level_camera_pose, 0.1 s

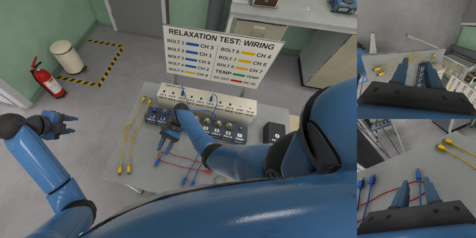R -77 840 296, -40 59 -70, -86 1 51, 36. L -435 623 330, 15 86 49, 27 -51 82, 40. Base. Head -21 60. Camera 1747, 0 87 50, 100 0 0
R481710324460559430414501551036 L391656333515586549527449582040 B500500500 E500500

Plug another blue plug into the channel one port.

R478713321459559430414500551026
